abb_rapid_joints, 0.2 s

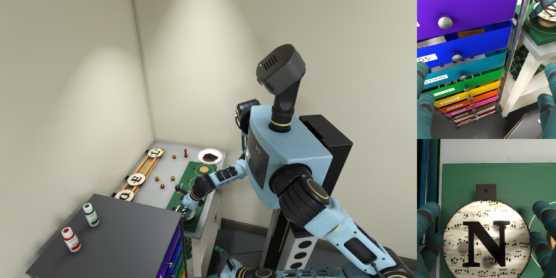R joints -14 5 -34 118 -29 -86 144, 380 -123 62, 47 -20 -86, -39 -92 1, 92, tips 19 -54 131, 19 54 131, -19 55 131, -19 -55 131. L joints -59 26 8 135 75 -31 24, 295 180 112, 63 -58 -52, -68 -74 -1, 112, tips 19 66 131, 19 -66 131, -19 -66 131, -19 66 131. Torso joints 792. Base. Camera 362 591 939, -12 -82 -57, -99 14 0
T_ROB_R: MoveAbsJ [-14.4,5.4,-33.9,118.2,-29.0,-85.6,143.9], vmax, fine, tool0;
T_ROB_R: g_MoveTo 92.1;
T_ROB_R: Set_thumb [18.6,-54.2,131.3];
T_ROB_R: Set_index [18.6,54.1,131.4];
T_ROB_R: Set_middle [-18.6,54.6,130.9];
T_ROB_R: Set_ring [-18.6,-54.5,130.8];
T_ROB_L: MoveAbsJ [-59.4,26.4,8.3,134.6,74.9,-31.1,23.8], vmax, fine, tool0;
T_ROB_L: g_MoveTo 111.7;
T_ROB_L: Set_thumb [18.6,66.1,131.0];
T_ROB_L: Set_index [18.6,-66.1,131.0];
T_ROB_L: Set_middle [-18.6,-66.1,131.0];
T_ROB_L: Set_ring [-18.6,66.1,131.0];
Set_torso [792.5];
Set_base [0.0,0.0,0.0];

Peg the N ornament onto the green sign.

T_ROB_R: MoveAbsJ [-14.8,5.6,-33.8,117.2,-29.0,-84.3,144.5], vmax, fine, tool0;
T_ROB_R: g_MoveTo 92.3;
T_ROB_R: Set_thumb [18.6,-54.3,131.3];
T_ROB_R: Set_index [18.6,54.4,131.3];
T_ROB_R: Set_middle [-18.6,44.7,132.0];
T_ROB_R: Set_ring [-18.6,-44.6,131.9];
